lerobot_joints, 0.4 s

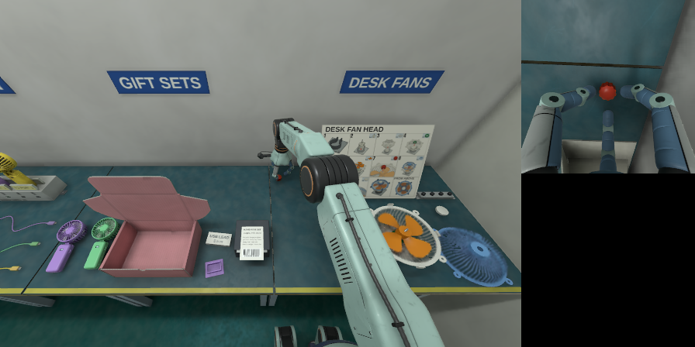R joints -10 64 40 -2 68 38, 662 122 39, 0 0 -100, 89 -46 0, 43, tips 0 -29 147, 25 15 147, -26 15 146. Torso joints 261. Base. Camera 53 210 708, 67 0 -74, 0 -100 0
{"j1.pos": -10.1, "j2.pos": 63.7, "j3.pos": 39.5, "j4.pos": -1.7, "j5.pos": 68.5, "j6.pos": 38.2, "grip.pos": 30, "thumb_x.pos": 0.0, "thumb_y.pos": -29.2, "thumb_z.pos": 146.7, "index_x.pos": 25.3, "index_y.pos": 14.8, "index_z.pos": 146.5, "middle_x.pos": -25.6, "middle_y.pos": 14.8, "middle_z.pos": 146.4, "t1.pos": 260.8, "forward.pos": 0.0, "left.pos": 0.0, "turn_left.pos": 0.0}

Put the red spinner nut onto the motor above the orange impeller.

{"j1.pos": -10.1, "j2.pos": 65.6, "j3.pos": 39.7, "j4.pos": -1.7, "j5.pos": 66.4, "j6.pos": 38.2, "grip.pos": 30, "thumb_x.pos": 0.0, "thumb_y.pos": -29.4, "thumb_z.pos": 146.7, "index_x.pos": 25.2, "index_y.pos": 14.6, "index_z.pos": 146.4, "middle_x.pos": -25.5, "middle_y.pos": 15.2, "middle_z.pos": 146.5, "t1.pos": 260.8, "forward.pos": 0.0, "left.pos": 0.0, "turn_left.pos": 0.0}
